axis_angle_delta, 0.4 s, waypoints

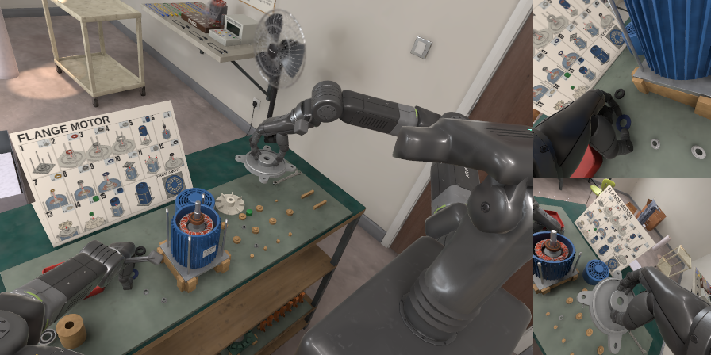R 500 -219 1131, 0 0 -100, 91 42 0, 37, tips 16 21 124, 24 72 125, 6 73 125, -10 43 56, -22 42 51. L 534 149 869, -5 -9 -99, -87 50 0, 17, tips 17 -25 107, 17 -67 108, 7 -45 62, -10 -43 56, -22 -42 51. Base. Camera -4 337 1664, 52 -59 -62, -64 -75 17

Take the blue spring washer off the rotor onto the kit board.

right position: 0.0 0.0 0.1; gripper: 2.2; thumb: 0.2 2.0 -0.5; index: -0.1 -0.9 -0.2; middle: 0.0 -1.0 -0.3; ring: 0.0 0.0 0.0; little: 0.0 0.0 0.0
left position: -0.1 -0.1 1.3; gripper: 2.2; thumb: -0.1 0.5 0.0; index: -0.1 -0.5 0.0; middle: 0.0 0.0 0.2; ring: -0.1 0.0 0.1; little: 0.0 0.0 0.0
base: 0.0 0.0 0.0
